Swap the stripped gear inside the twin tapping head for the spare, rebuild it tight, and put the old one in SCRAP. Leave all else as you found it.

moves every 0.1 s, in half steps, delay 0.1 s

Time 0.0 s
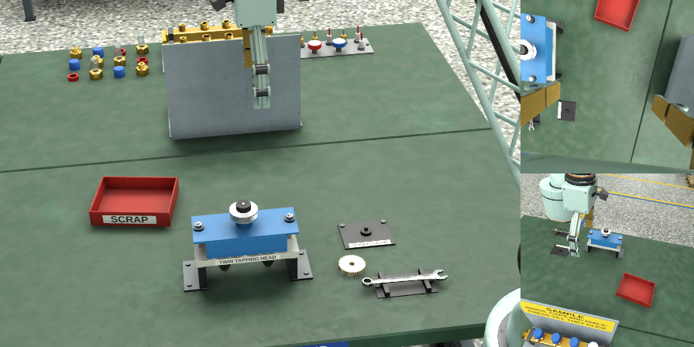C534 R491705644500600500488500599176e550560562

hold
B501500499
B504500497
B509500495
B514500492
B519500489
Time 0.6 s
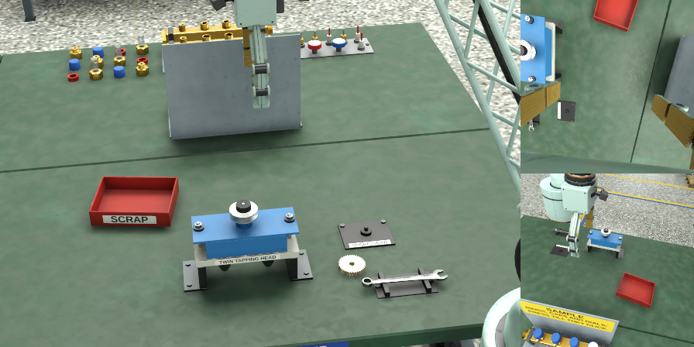C534 R490705645500600500489500599176e548560562

B523500486
B527501483
B532501480
B536501478
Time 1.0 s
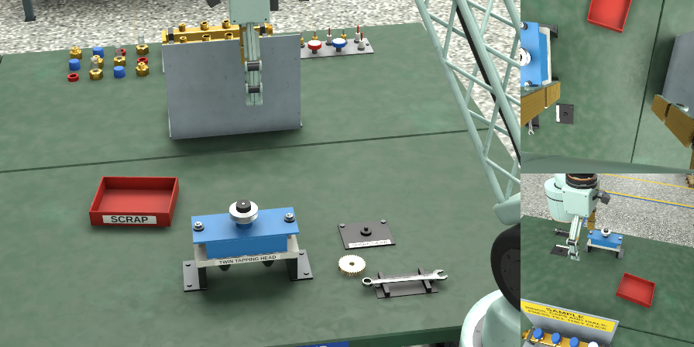C534 R488705649500600500493500600176e541560564

B540503476
B544504474
B549504472
B552506470
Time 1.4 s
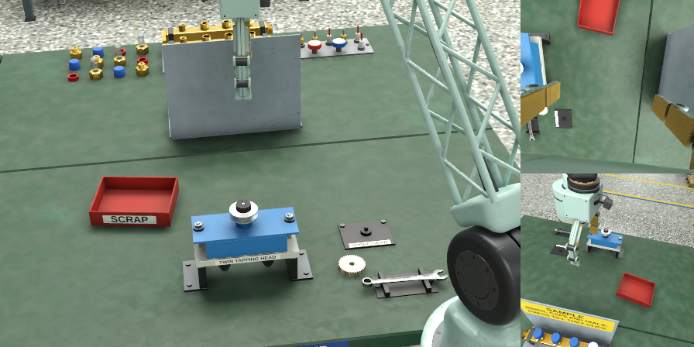C534 R482705655500600500501500600176e529560566

B555508467
B558510466
B561512464
B564514463
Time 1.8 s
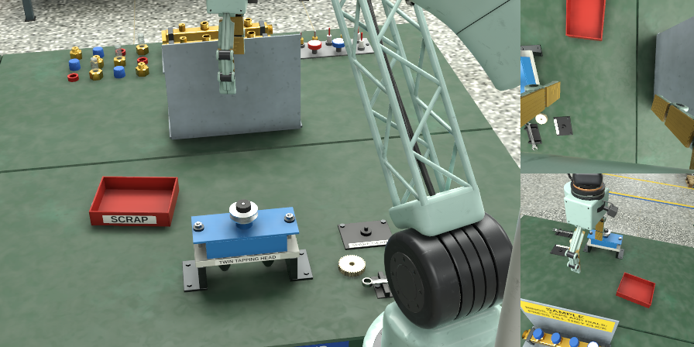C534 R476705662500600500511500599176e513560568

B566516462
B567518461
B568521460
B569524459
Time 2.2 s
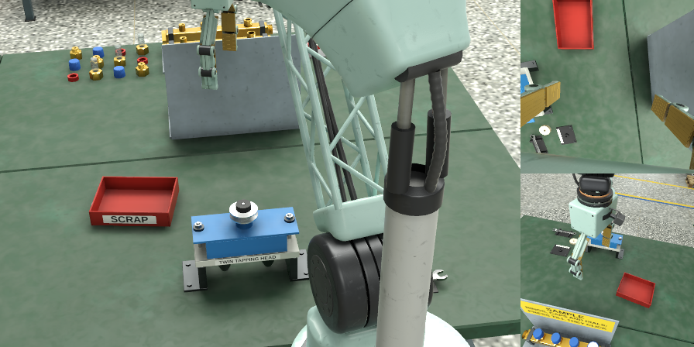C534 R469705667500600500522500597176e494560569

B569527459
B569529458
B568530459
B567533459
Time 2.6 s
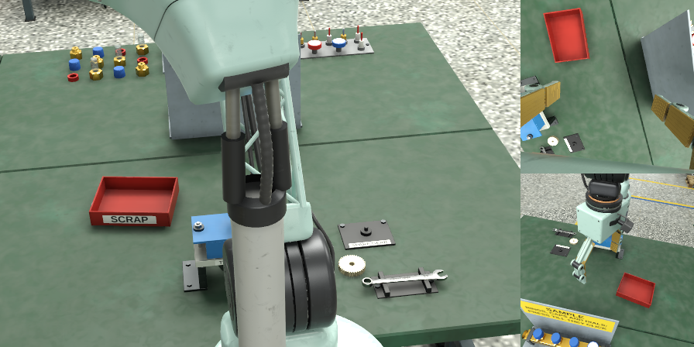C534 R462705669500600500535500594176e475560569

B566535459
B564536459
B561537460
B557538461
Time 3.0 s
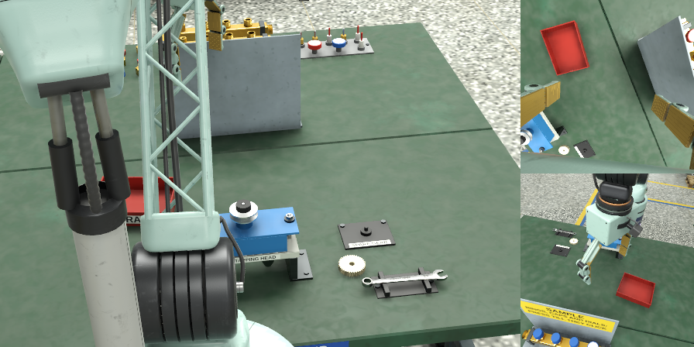C534 R456705668500600500546500589176e456560567

B554539462
B551538464
B548537465
B545537466
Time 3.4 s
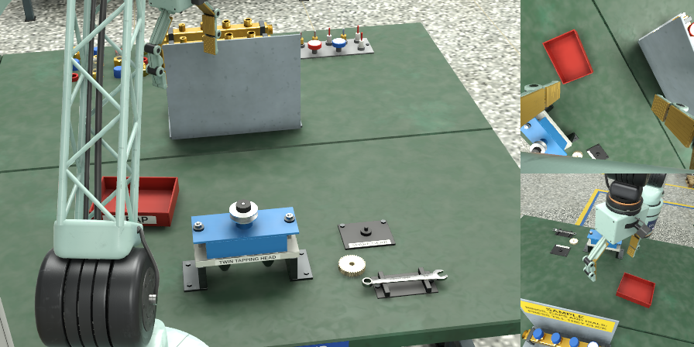C534 R451705665500600500556500583176e440560563

B541537468
B537535470
B534533472
B530531475
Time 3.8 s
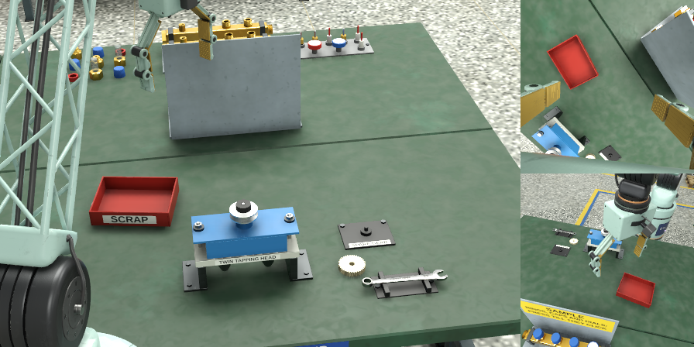C534 R447705660500600500563500577176e427560560

B527528477
B524526479
B520523481
B516520484
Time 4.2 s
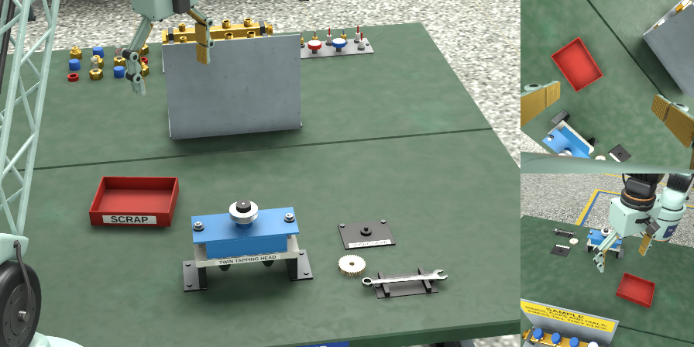C534 R444705655500600500569500573176e418560557

B513516487
B511513490
B508510493
B505506495
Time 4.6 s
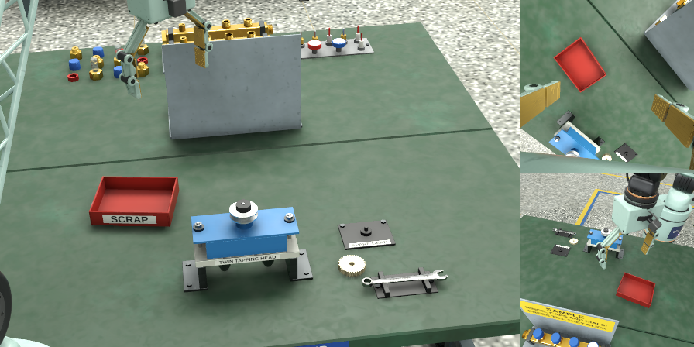C534 R443705652500600500571500570176e414560555

hold
hold
hold
hold
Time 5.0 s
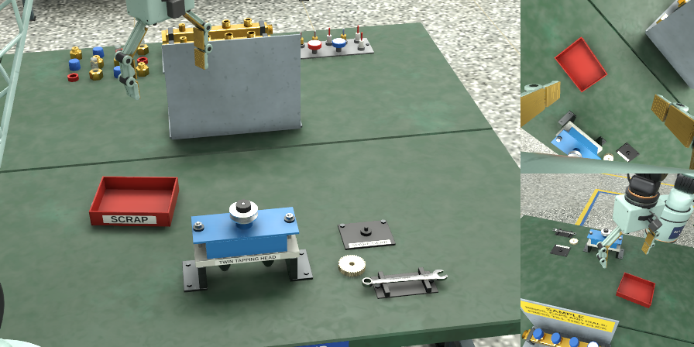C534 R443705652500600500572500570176e414560555

hold
R508504484500516500460
R519508467500532500460
R535512443500536500460
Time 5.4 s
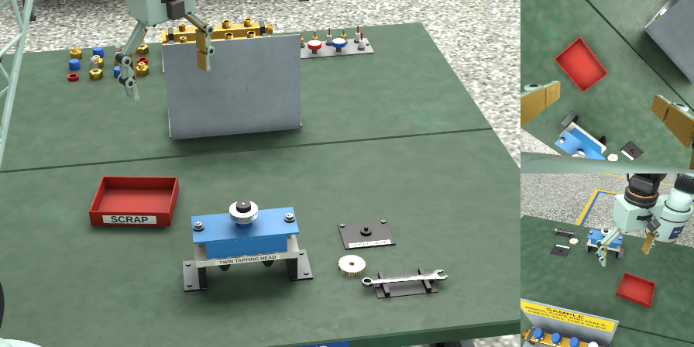C534 R445706648500600500579500561176e414559553

R545516427500536500500
R549518416500536500460
R551518412500536500460
R551518412498536499460
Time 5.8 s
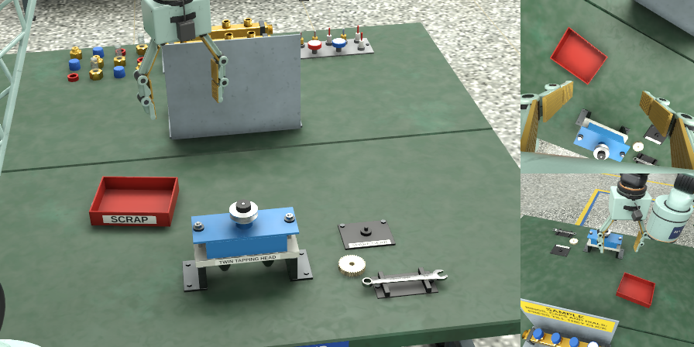C534 R455710631500600502593500536135e420553544

R551520412496536500460
R550520414496536500460
R552520413496536499460
R551518412496536499460
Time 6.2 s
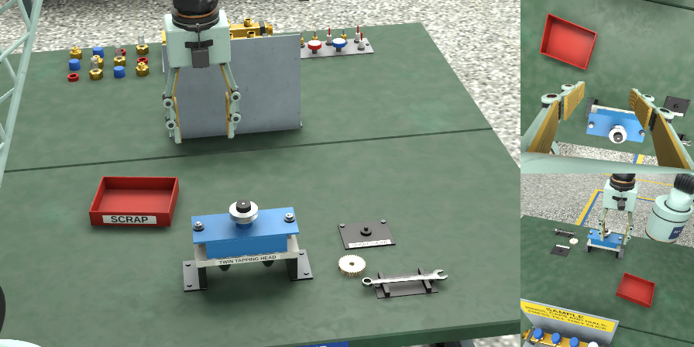C534 R467714612499600501600501509081e426550535

R551518412496536499460
R552520413496536499473
R550520414496536499500
R549520416496536499500
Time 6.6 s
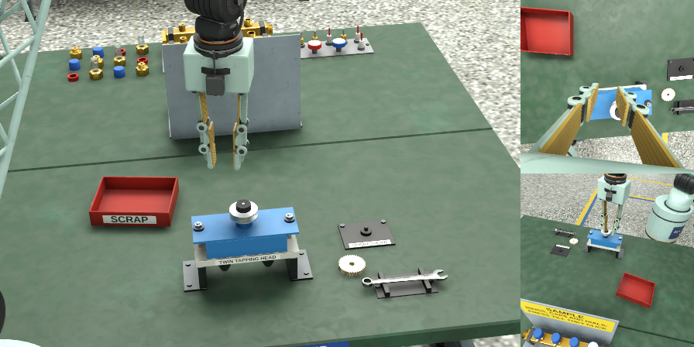C534 R478719593499600501598501481040e432548526

R545518421497536497500
R538514440497536497500
R525508458496534499500
R512504479496520499500
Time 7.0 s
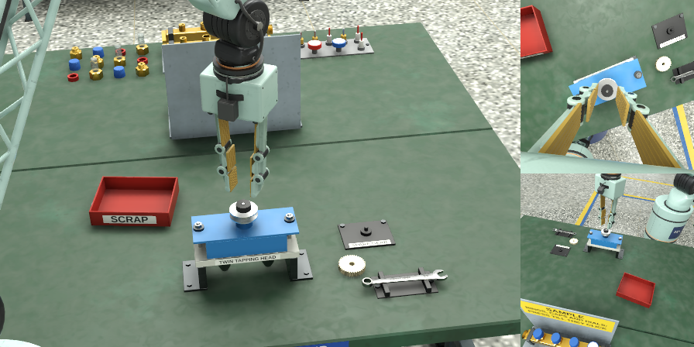C534 R486722579499600501589501455040e437547520

R504502495496506499500
R499500502
hold
R497502501
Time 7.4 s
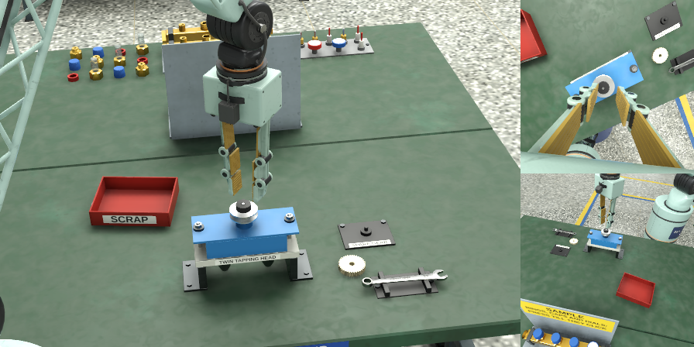C534 R486722578500600500588500453040e437547521

R492512505
R486526510
R489540507
R497544503
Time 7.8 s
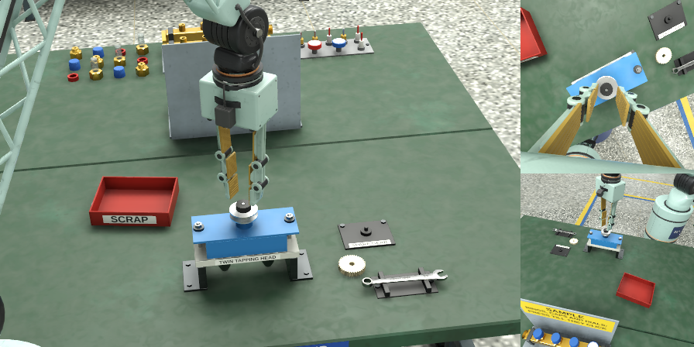C534 R484727580500600499588500453040e438549525

R500530500
R500510500
hold
hold
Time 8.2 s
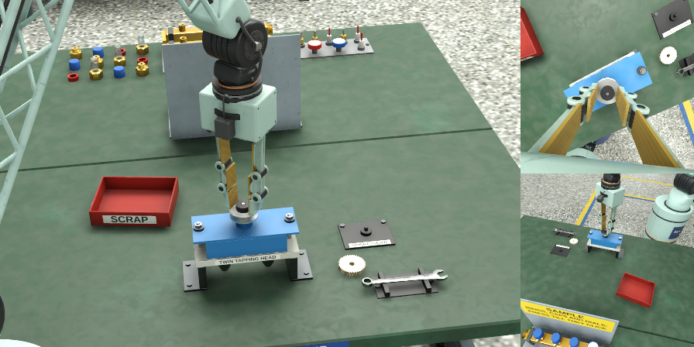C534 R484731580500600500588500453040e440551527

R500500500500500500460
hold
hold
hold
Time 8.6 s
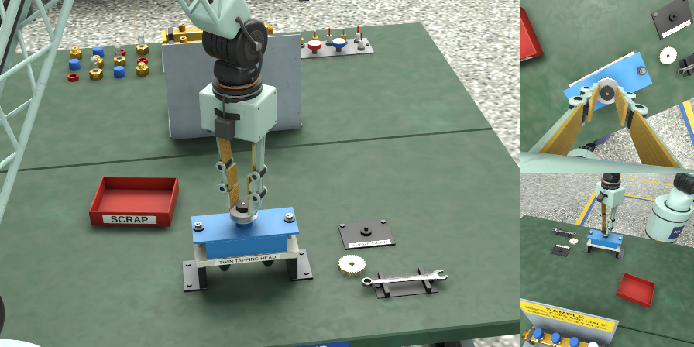C534 R484731580500600500588500453029e440551527

hold
hold
R500500500500494500500
R500500500500466500500
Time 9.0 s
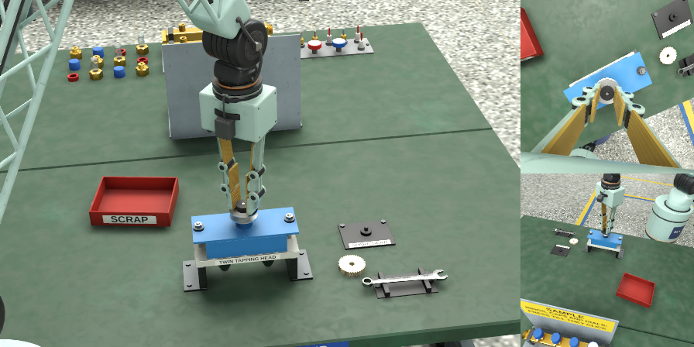C534 R484731580500600500589500454028e440551527

R500500500500434500500
R500500500500420500500
R500500500500418500500
R500500500500418500500
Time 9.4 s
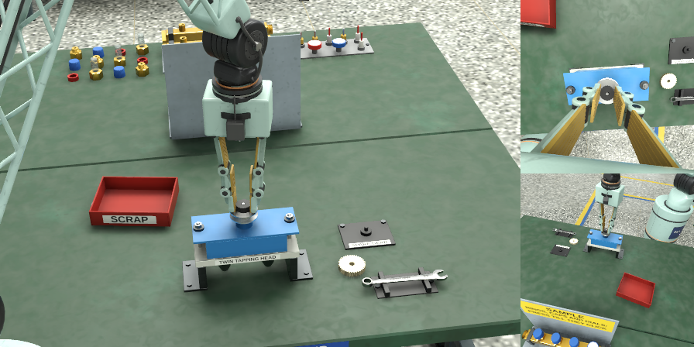C534 R484731580500600500600500507028e440551527

R500500500500418500500
R500500500500420500500
R500500500500420500500
R500500500500420500500
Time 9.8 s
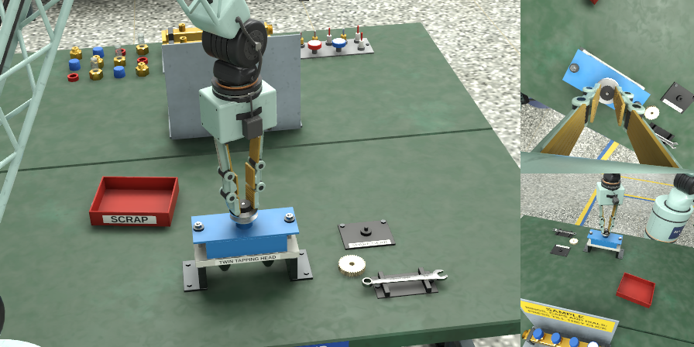C534 R484731580500600500577500564028e440551527

R500500500500420500500
R500500500500418500500
R500500500500420500500
R502500501500420500500
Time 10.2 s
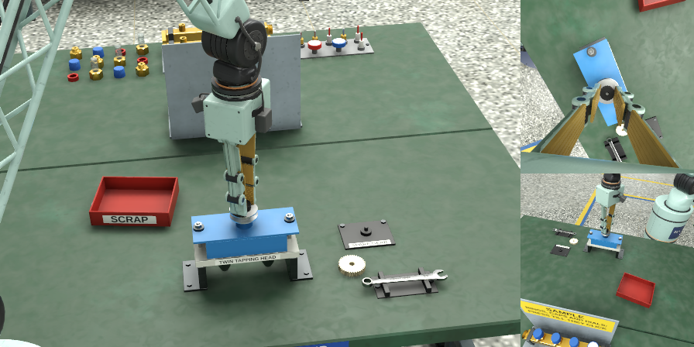C534 R484731579500600500526500597028e440551526

R502500501500420500500
R502500501500420500500
R502500501500420500500
R502500501500424500500
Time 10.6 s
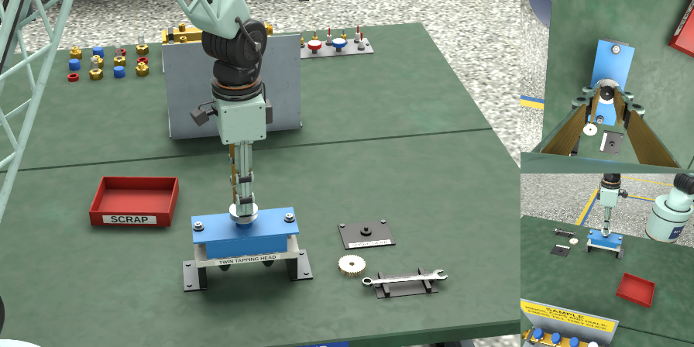C534 R484731579500600500466500594028e440551526

R502500501500442500500
R501500503500462500500
R501500503500482500500
hold
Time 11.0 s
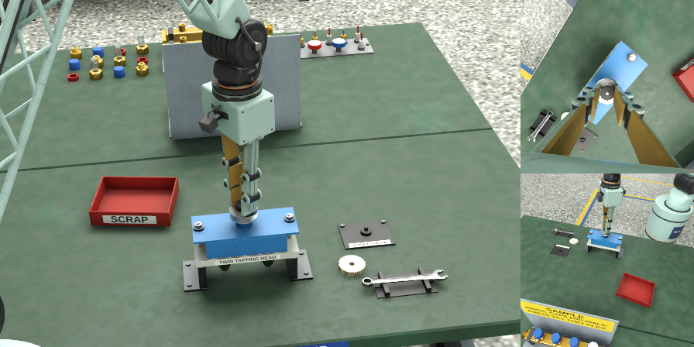C534 R484731579500600500438500578028e440551526

hold
R501500503500500500511
hold
hold
hold
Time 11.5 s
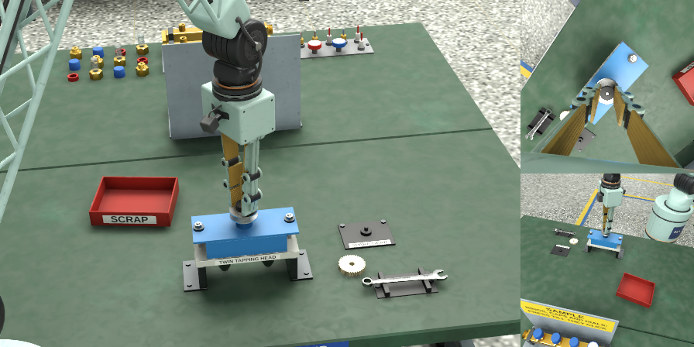C534 R484731580500600500437500578033e440551526

hold
hold
R501500498500512500500
R501500498500542500500
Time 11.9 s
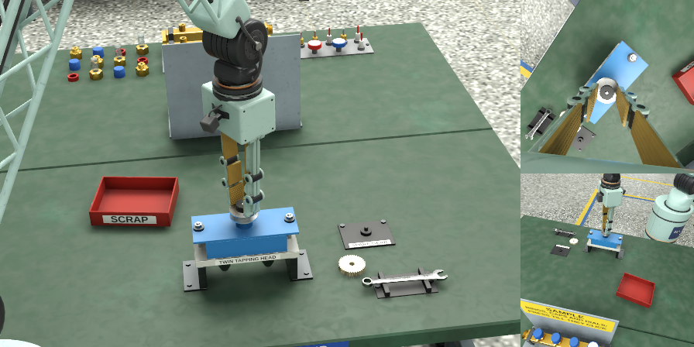C534 R484731580500600500440500580039e440551526

R500500500500568500500
R500500500500580500500
R500500500500580500500
R500500500500578500500
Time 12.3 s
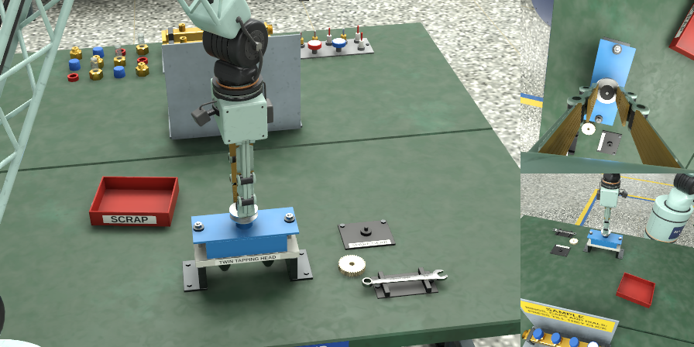C534 R484731579500600500492500600039e440551526

R500500500500580500500
R500500500500580500500
R500500500500580500500
R500500500500578500500
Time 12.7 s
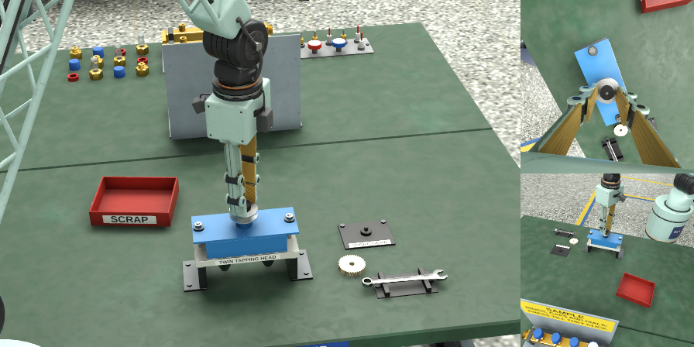C534 R484731580500600500551500586039e440551526

R500500500500578500500
R500500500500580500500
R500500500500580500500
R498500499500578500500
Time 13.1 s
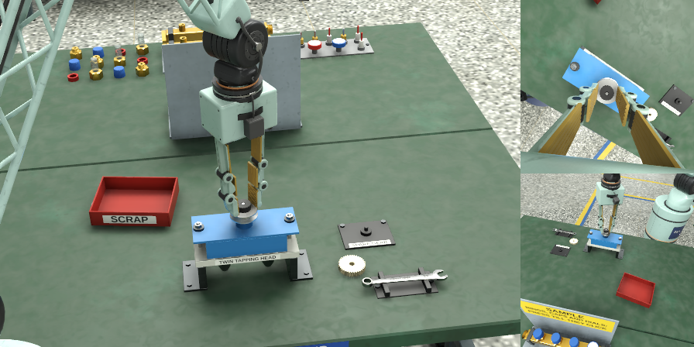C534 R484731580500600500591500541039e440551526

R498500499500578500500
R500500500500580500500
R500500500500580500500
R500500500500578500500
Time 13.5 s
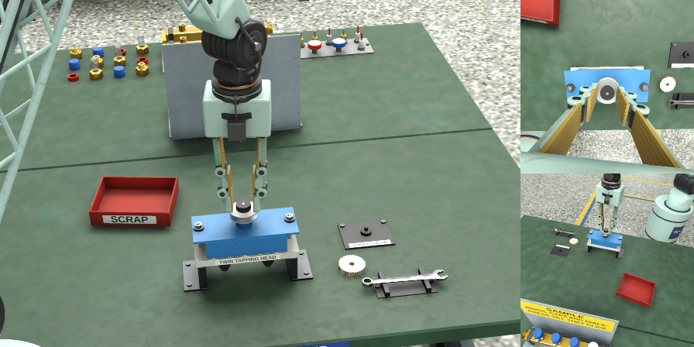C534 R484731579500600500598500482039e440550526

R500500500500580500500
R500500500500580500500
R500500500500580500500
R500500500500580500500
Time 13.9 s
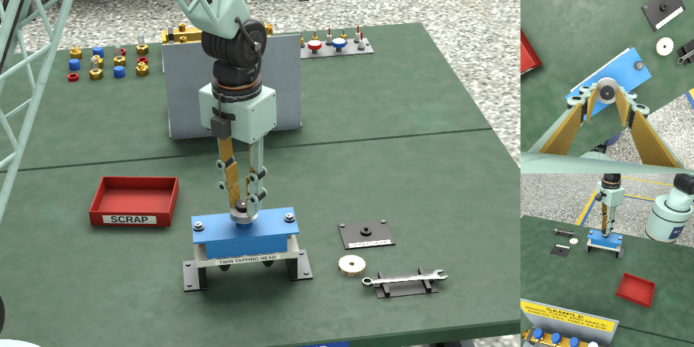C534 R484731579500600500570500429039e440550526

R500500500500578500500
R500500500499578502500
R500500500499580502500
R500500500500580500500
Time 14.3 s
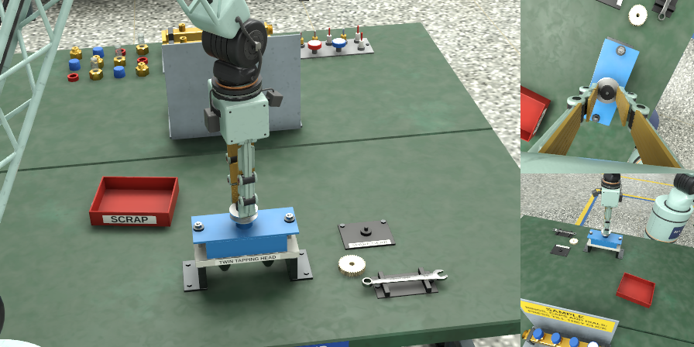C534 R484731579500600500517500401039e440551526

R500500500500580500500
R500500500500580500500
R502500501500580500500
R500500500500580500500
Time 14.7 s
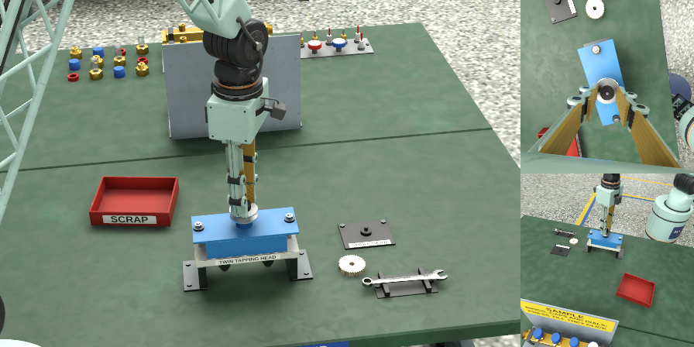C534 R484731579500600500457500410039e440551526

R500500500500578500500
R500500500500578500500
R500500500500580500500
R500500500500580500500
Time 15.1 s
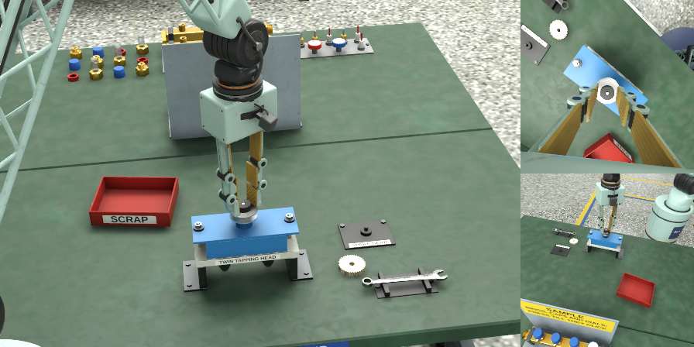C534 R484731579500600500413500451039e440551526

R500500500500580500500
R500500500500580500500
R500500500500578500500
R500500500500570500500
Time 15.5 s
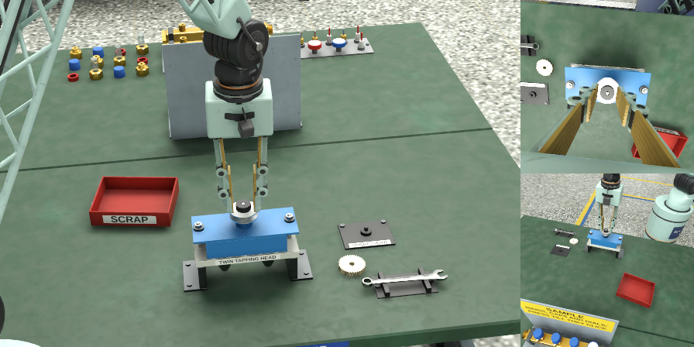C534 R484731580499600500400499509039e440551526

R500500500500554500500
R500500500500534500500
R500500500500514500500
hold
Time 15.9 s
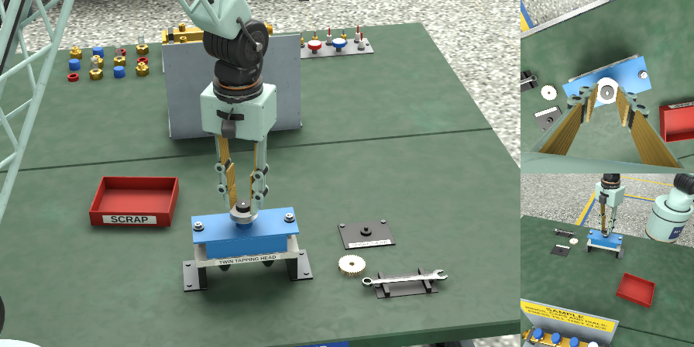C534 R484731580500600500407499537039e440551526

hold
R500500500500500500461
hold
hold
hold
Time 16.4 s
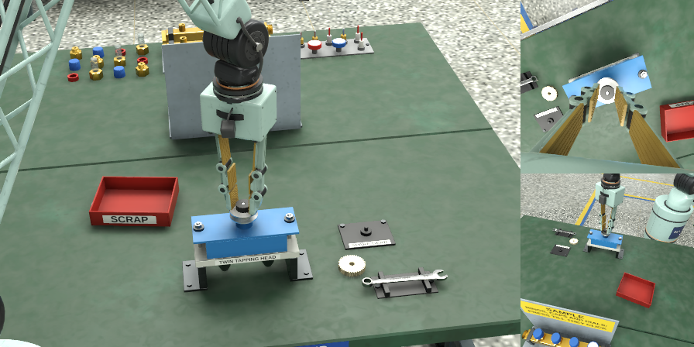C534 R484731580500600500407499537029e440551526

hold
hold
R500500500500484500500
R500500500500452500500
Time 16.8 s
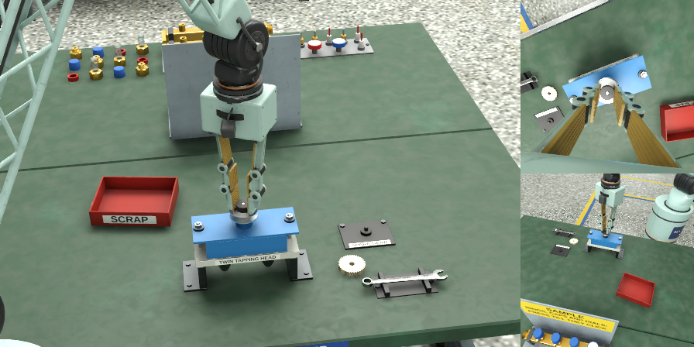C534 R484731580499600500405499533028e440551526

R500500500500428500500
R500500500500422500500
R500500500500422500500
R500500500500420500500
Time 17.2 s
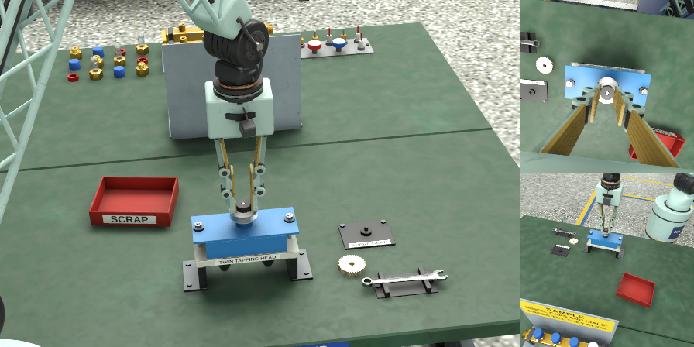C534 R484731580499600500403499476028e440551526

R500500500501420498500
R500500500501420498500
R500500500500420500500
R500500500500420500500
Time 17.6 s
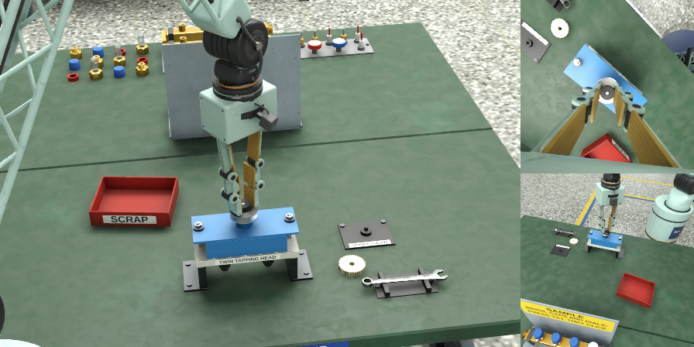C534 R484731580499600500434500425028e440551526

R500500500500420500500
R500500500500422500500
R500500500500422500500
R500500500500420500500
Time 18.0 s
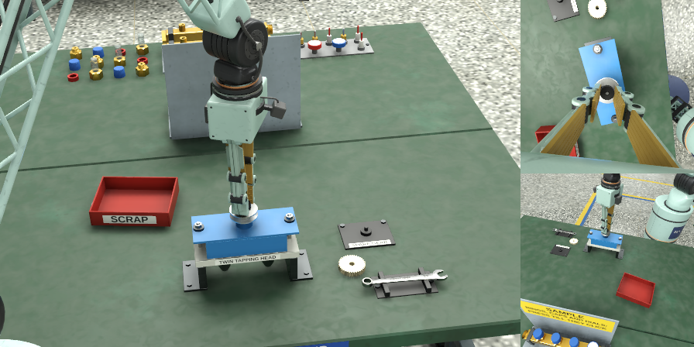C534 R484731579500600499489499401028e440551527

R502500501500420500500
R502500501500420500500
R502500501500420500500
R502500501502420501500
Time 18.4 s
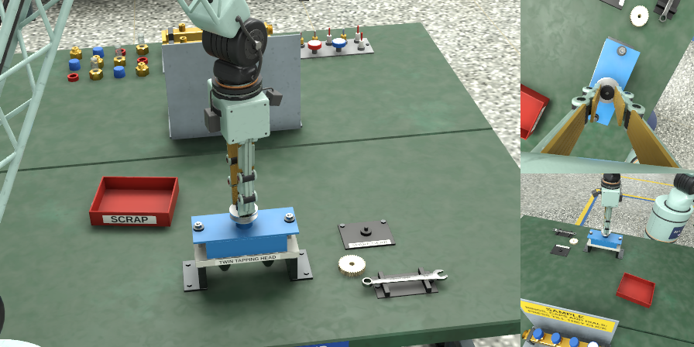C534 R484731579500600499549499413028e440551527

R502500501500422500500
R502500501500420500500
R499500502502420501500
R501500503502420501500
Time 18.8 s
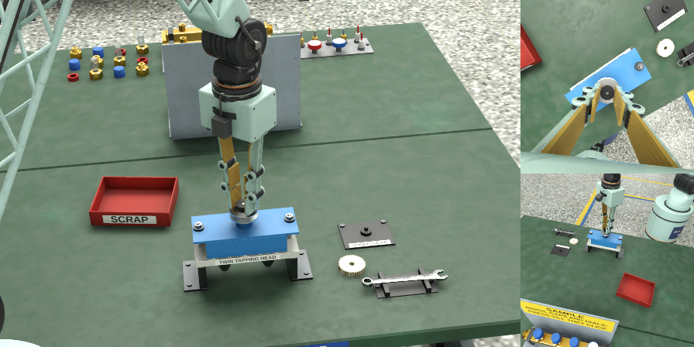C534 R484731579500600500590500456028e440550526

R501500503500420500500
R501500503500422500500
R499500502500420500500
R499500502500420500500
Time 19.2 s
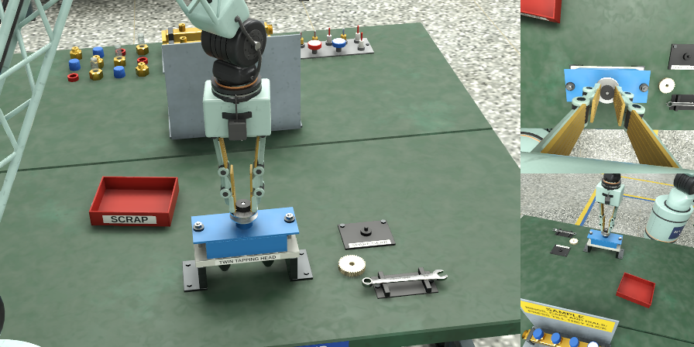C534 R484731579500600500599500515028e440550526

R499500502500420500500
R499500502500420500500
R499500502500420500500
R499500502500420500500
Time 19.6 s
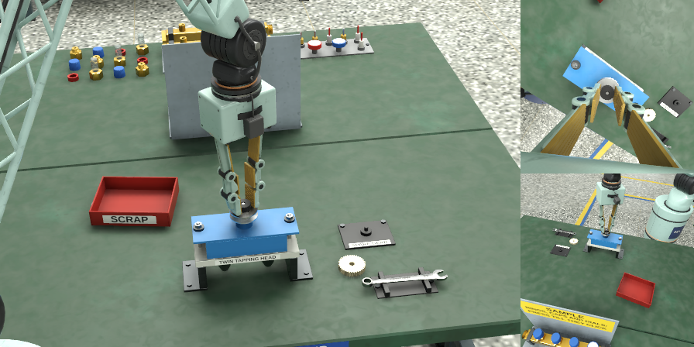C534 R484731579501600500572500569028e440550526

R499500502500420500500
R499500502500420500500
R499500502499420502500
R499500502500422500500
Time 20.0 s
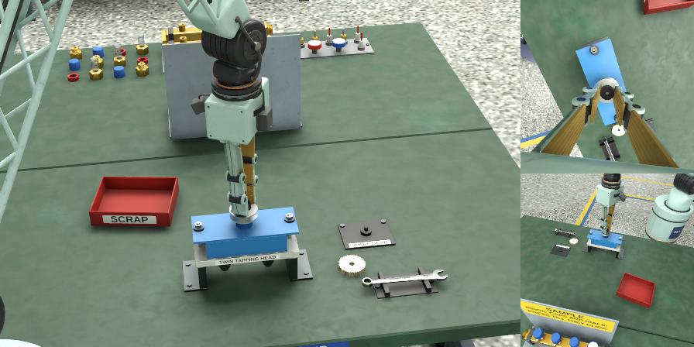C534 R484731579500600500519500598028e440550526

R499500502500422500500
R499500502500420500500
R499500502500420500500
R499500502500432500500
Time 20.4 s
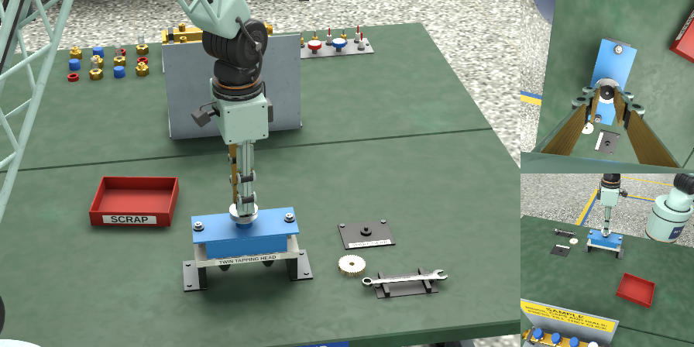C534 R484731579500600500460500592028e440550526

R499500502500450500500
R500500500500470500500
hold
hold
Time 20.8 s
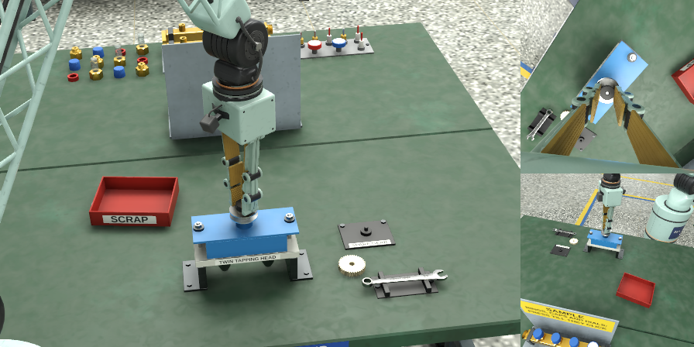C534 R484731579500600501438499578028e440550526

R499500502500500500512
hold
hold
hold
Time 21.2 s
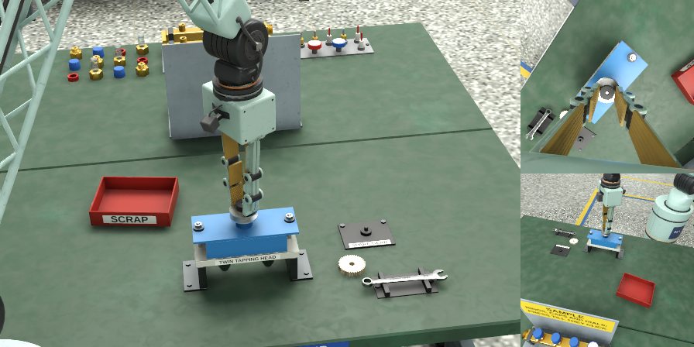C534 R484731580500600500438499578040e440550526

hold
R499500497500522500500
R499500497500554500500
R500500500500574500500
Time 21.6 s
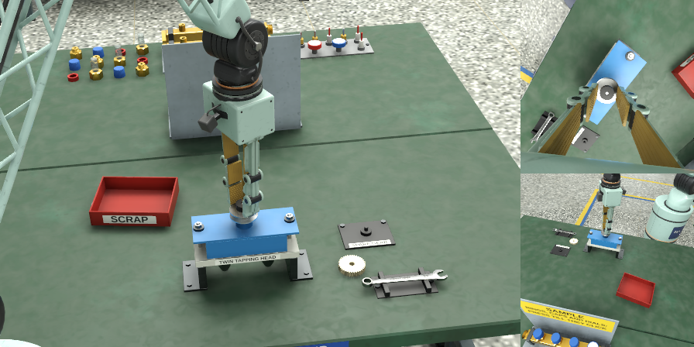C534 R484731579500600501454499589040e440550526

R502500501500580500500
R500500500500580500500
R500500500500580500500
R500500500500580500500
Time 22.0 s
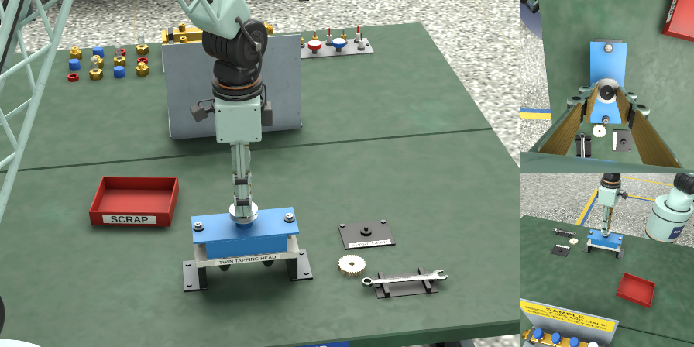C534 R484731579500600501513499599040e440550526

R500500500500580500500
R500500500500578500500
R499500502500580500500
R500500500500580500500
